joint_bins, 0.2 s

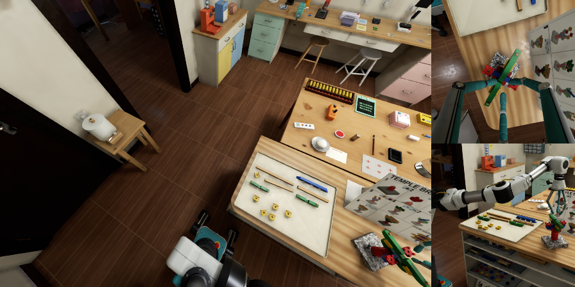R joints 141 73 -112 63 93 -109 32, 512 -733 214, -1 0 -100, 72 -69 -1, 32, tips 0 -23 200, 19 11 199, -19 11 199. Torso joints 193. Base. Camera 219 21 932, 41 25 -88, 50 -87 -1

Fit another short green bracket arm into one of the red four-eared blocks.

128 127 129 126 128 127 127 46 128 128 128 128 128 128 128 128 128 128 128 128 128
